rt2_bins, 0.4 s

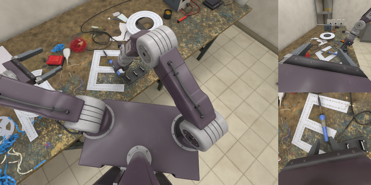R 424 190 92, 19 34 -92, 65 -75 -14, 40. L 300 455 321, 83 -47 -30, -54 -80 -26, 110. Camera -4 10 814, 36 4 -93, 11 -99 0

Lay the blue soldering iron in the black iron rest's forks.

0 128 128 127 128 128 124 162 128 128 128 128 128 128 0
